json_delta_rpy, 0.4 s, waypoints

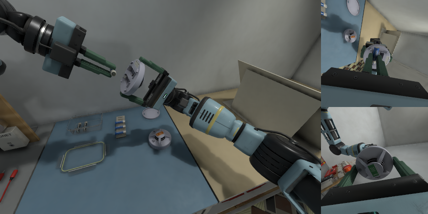R 543 75 318, -32 73 61, 25 -55 79, 99. L 542 137 345, 33 -74 -59, 21 -56 80, 12. Base. Camera 212 0 473, 79 0 -61, 0 -100 0

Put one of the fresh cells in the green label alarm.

{"right": {"position": {"x": -0.2, "y": 0.1, "z": 0.3}, "grip": 0.81}, "left": {"position": {"x": -11.9, "y": -12.8, "z": -4.4}, "rotation": {"roll": -2.8, "pitch": 5.7, "yaw": -7.8}, "grip": 0.00}, "base": {"forward": 0.0, "left": -0.1, "turn_left": 0.0}}
